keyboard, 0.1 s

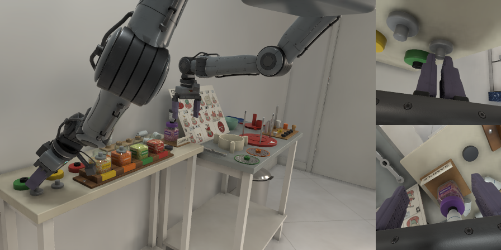R 10 258 1198, 0 100 0, -85 0 -53, 94. L -386 367 711, -64 77 5, -7 0 -100, 12. Base. Camera 1220, 2 24 97, 100 -7 0

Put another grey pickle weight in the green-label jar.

L> r7 x12
